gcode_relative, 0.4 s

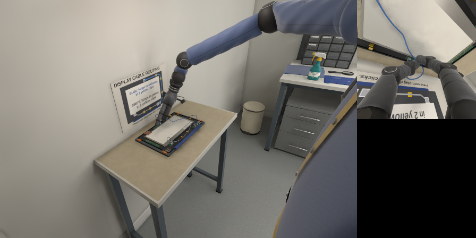R 920 -274 893, 22 34 -91, -59 80 16, 32, tips 0 -2 177, 15 8 176, -15 97 175. Base. Camera 164 330 1468, 61 -59 -52, -72 -70 -5

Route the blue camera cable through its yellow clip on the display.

G91 G1 X13.8 Y-23.1 Z25.0 A1.8 B-0.7 C-5.9 S17.0
